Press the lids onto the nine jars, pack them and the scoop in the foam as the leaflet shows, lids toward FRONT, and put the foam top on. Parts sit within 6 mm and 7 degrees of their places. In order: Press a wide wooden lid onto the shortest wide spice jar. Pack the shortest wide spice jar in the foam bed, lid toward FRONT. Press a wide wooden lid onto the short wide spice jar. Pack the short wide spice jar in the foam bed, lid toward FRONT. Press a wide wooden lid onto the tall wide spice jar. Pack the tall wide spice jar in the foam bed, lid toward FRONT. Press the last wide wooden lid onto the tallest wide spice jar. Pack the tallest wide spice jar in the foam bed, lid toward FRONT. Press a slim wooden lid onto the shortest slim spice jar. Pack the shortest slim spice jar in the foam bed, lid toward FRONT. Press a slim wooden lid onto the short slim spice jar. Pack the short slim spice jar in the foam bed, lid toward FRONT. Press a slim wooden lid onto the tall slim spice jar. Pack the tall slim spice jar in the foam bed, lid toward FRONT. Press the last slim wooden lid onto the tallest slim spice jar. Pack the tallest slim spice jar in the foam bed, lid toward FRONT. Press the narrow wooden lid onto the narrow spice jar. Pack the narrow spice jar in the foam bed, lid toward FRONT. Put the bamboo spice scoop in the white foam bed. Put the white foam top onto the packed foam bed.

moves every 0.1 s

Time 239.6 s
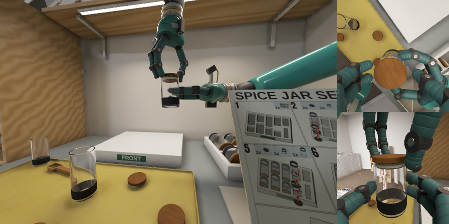C504 R503489335401500486486499599043t500467645i512527646m488527646e611462294 L500477334497600498575503566063t500540645i512460647m488459647e450423282

L500498500
L500489500
L498478499
L483474495
R502500500501499500500 L466478491
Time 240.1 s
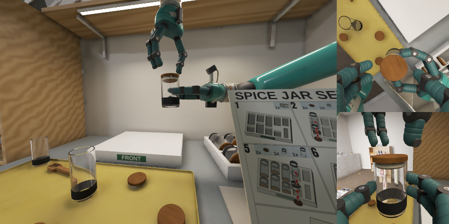C504 R503489335401500486486499599043t500467645i512527646m488527646e611462294 L499471334497600498575503566064t500541645i512460647m488459647e448420280

R509502502504497497500 L455494489500500499500
R520504503507494493500 L454513489
R536507505512490489500 L465532492e458502494
R548511507517486485500 L479544495500501500500e472507499
R556512508520483482500 L490540497
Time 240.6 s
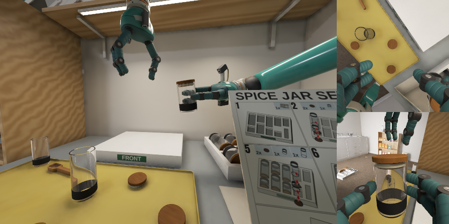C504 R515492337404515476474487596043t500467645i512527646m488527646e612457292 L478476329498600499575502566064t500541645i512460647m488459647e426418277

R558512508521482481500e496486500 L496528499500500500500
R558513507522482480500e496487501 L499514500
R558514507522482480500e497487499
R557517506522482480500
R555520506522481481500 L501500500
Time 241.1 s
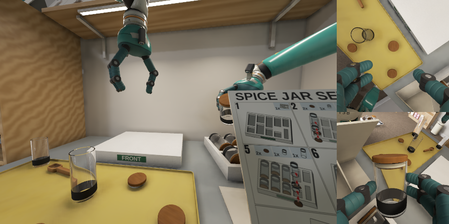C504 R550502341432564463434468568043t500467645i512527646m488527646e611451291 L476487328498600499575502566064t500541645i512460647m488459647e423420278

R554524506521481480500
R554525506522482480500
R551528504522482481500
R550530504522482481500
R546530504521483482500
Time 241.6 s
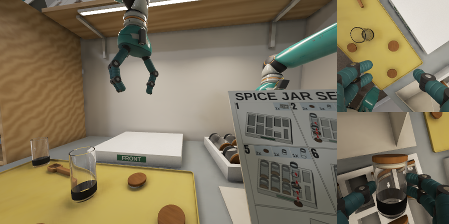C504 R580517345472594480407478528043t500467645i512527646m488527646e617449285 L477487328498600499575502566064t500541645i512460647m488459647e424421278

R542528503519485483500
R532522502514488487500
R521514502509492491500
R510507501505496495500
hold
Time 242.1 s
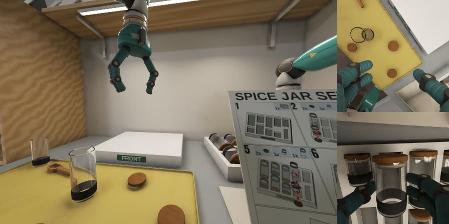C504 R596528346495600500400495505043t500467645i512527646m488527646e623449277 L477487328498600499575502566064t500541645i512460647m488459647e424421278

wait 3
R500499500
hold
hold
R499506501506500500500 L499511500
R498513501511500499500 L498524500
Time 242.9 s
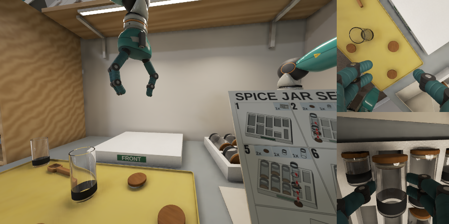C504 R596530347495600506400495505043t500467645i512527646m488527646e623450276 L476491328498600499575502566064t500541645i512460647m488459647e423421278

R499514499509500499500 L499538500
R499512498 L500548500
R499512496 L500554500e500519511
R499512495499500500500e499499502 L500555500500500499500e502520511
R500511498496500501500 L500555500
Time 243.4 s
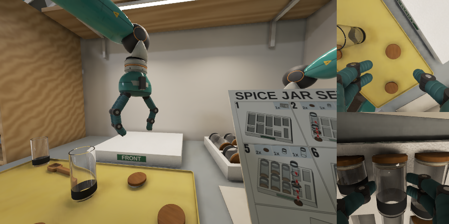C504 R595536345495599510400495505043t500467645i512527646m488527646e625450274 L476518328499600498575502566064t500541645i512460647m488460647e423431284

R500510502493500501500 L500555500
R501512504491500501500 L500555500
R501510504492500501500 L501552500
R500505503495500500500 L501542500
R500501501 L500530499
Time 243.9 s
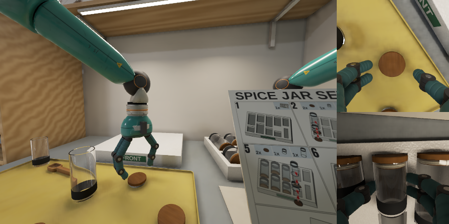C504 R596541347495600498400495506043t500467645i512527646m488527646e620452282 L476545328499600498575502566064t500541645i512460647m488460647e426446291

L499522499e505510504
L500517500
L500509501
hold
L500500500
hold
Rt500530490i500475492m500474491 Lt500496500i500504500m500504500
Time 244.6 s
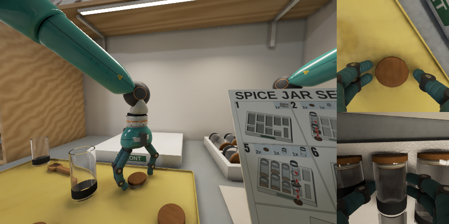C504 R596540347495600498400495506043t500467645i512527646m488527646e620452282 L476550328499600499575502566064t500541645i512460647m488460647e428449293

Rt500511498i500491498m500491498 Lt500488500i500512500m500512500
Rt500499500i500501500m500501500 Lt500488500i500512500m500512500
Rt500498500i500502500m500502500 Lt500488500i500512500m500512500
Rt500497500i500503500m500503500 Lt500493499i500505499m500505499
Lt500478493i500516496m500515496
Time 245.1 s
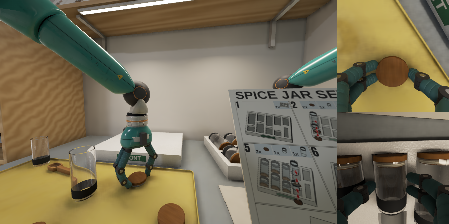C504 R596540347495600498400495506048t500464645i512530647m488529647e620452282 L476550328499600499575502566046t500532646i512469647m488469647e428449293

Lt500464484i500527490m500526491
Ri500504500m500504500 Lt500461481i500531488m500529489
R500498500 L500498500t500460481i500534488m500532489
R500487500 L500487500t500461481m500532488
R499473500t500501500m500502500 L498473499
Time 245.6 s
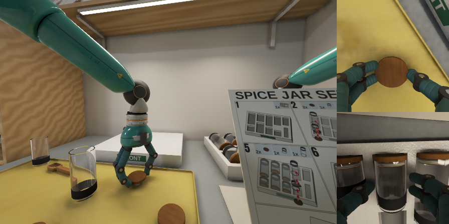C504 R596538347495600498400495506054t500463645i512534647m488533647e620451281 L476548328499600499575502566043t500529645i512469647m488470646e427448292

R494462499498502502500t500502500 L491460494i500534487
R486457499495505505500 L483451488
R470460498489511509500e489489509 L478447485e473464477
R456467496483517513500 L474450483e472467474
R449471496480521517500 L466460479
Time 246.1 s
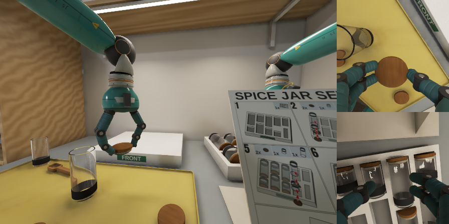C504 R583517345480597485404484523053t500464645i512534647m488534647e617447284 L467523322499600499575501566043t500529645i512469647m488470646e414431281

R446474496478522519500 L461471475
R445475495477523520500 L466482478
R444475494477524520500 L476489484
R445475495477524520500 L488495492
R445475494477524520500
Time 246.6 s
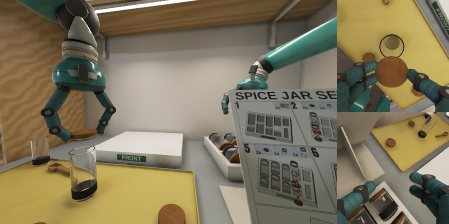C504 R551502342436570467434474570053t500464645i512534647m488534647e611449290 L452513312499600499575501566043t500529645i512469647m488470646e399426269

R445476493477524521500
R445475493478524520500e507502494 L500500500
R447476493479522518500e506500494
R451478493482520516500
R462484494486515513500
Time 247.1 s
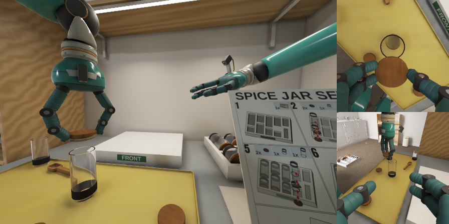C504 R521488338407530480476493597053t500464645i512534647m488534647e614451288 L452513312499600499575502566043t500529645i512469647m488470646e399426269

R474490496491510509500
R487495498496505504500
R496498499499502501500
hold
hold
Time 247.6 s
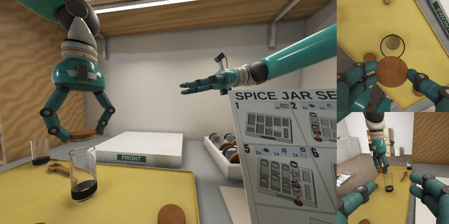C504 R514485337403521486486500599053t500464645i512534647m488534647e615452288 L452513312499600499575502566043t500529645i512469647m488470646e399426269

hold
hold
Rt500492500i500509500m500509500 L493507508500500501500
Rt500483500i500517500m500517500 L487515514
Rt500476500i500524500m500524500 L487520513501499501500
Rt500477500i500523500m500523500 L491521509e502507506
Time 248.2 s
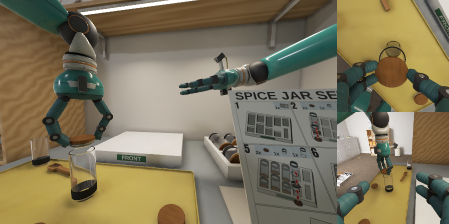C504 R514485337403521486486500599082t500450646i512549647m488549647e615452288 L448519316498600499575503566043t500529645i512469647m488470646e398429271

L496517505
L499513501
R500500500 L500513500
L500514500
L500513500
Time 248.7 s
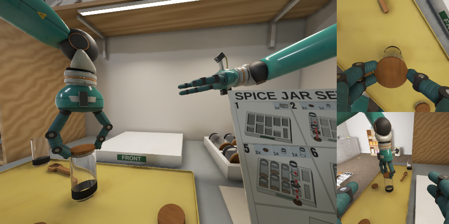C504 R514485337403521486486500599112t500435645i512564647m488564647e615452288 L447525318497600500575502566042t500529644i512469646m488469646e399432273

Li500534488m500532489
hold
L499509499
L499503499
L499495499
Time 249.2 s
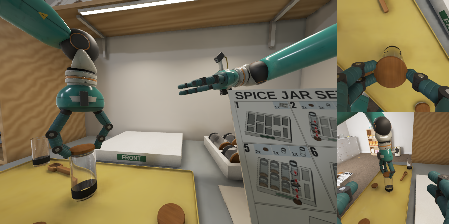C504 R514485337403521486486500599112t500435645i512564647m488564647e615452288 L447524317497600499575503566042t500528644i512468647m488469646e399432273

L499488499
L500482499
L500487499
hold
L500499501
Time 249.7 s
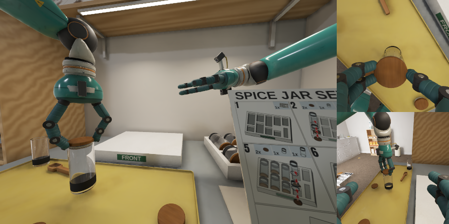C504 R514485337403521486486500599112t500435645i512564647m488564647e615452288 L446519317497600500575502566042t500528644i512468647m488469646e398430271

hold
L502498500
L508492502
L517484505
L528476508e523488508
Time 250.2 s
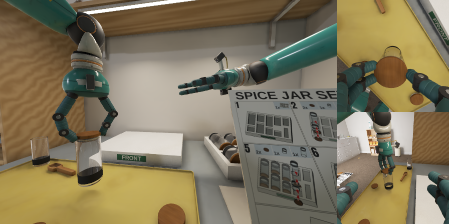C504 R514485337403521486486500599112t500435645i512564647m488564647e615452288 L452514319497600499575502566042t500528644i512468647m488469646e401428272

L537471511
L542467512
L542467512
L543466513
L543467513
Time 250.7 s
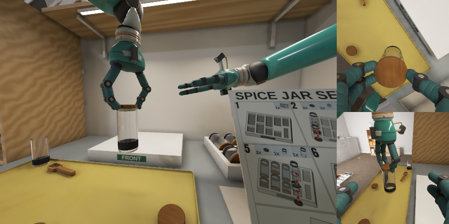C504 R514485337403521486486500599112t500435645i512564647m488564647e615452288 L475496326497600499575502566042t500528644i512468647m488469646e419423278

L543467513e543492507
L543467513
L541467512
L538470511
L530476509
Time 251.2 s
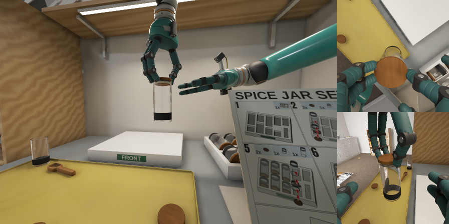C504 R514485337403521486486500599112t500435645i512564647m488564647e615452288 L497479333497600499575503566042t500528644i512468647m488469646e442421281

L521483506
L510492503
L503498501
hold
hold
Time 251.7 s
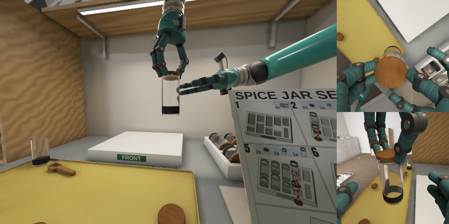C504 R514485337403521486486500599112t500435645i512564647m488564647e615452288 L501476334497600499575502566042t500528644i512468647m488469646e450422282

R489503497t500506500i500497500m500497500
R478506495501500501500t500514500i500489500m500489500
R475507495
R479505497i500489500m500490500
R488503498t500504500i500489500m500489500
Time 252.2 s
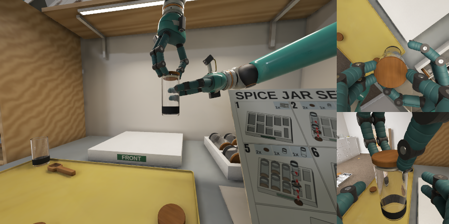C504 R503488335403520486486499599087t500448645i512552647m488552647e611453292 L501476334498600499575502566042t500528644i512468647m488469646e450422282

Rt500503500i500489500m500489500
Rt500504500i500489500m500489500
Rt500507500i500489500m500489500 L500499500
Rt500508500i500488500m500489500
Rt500509500i500488500m500488500
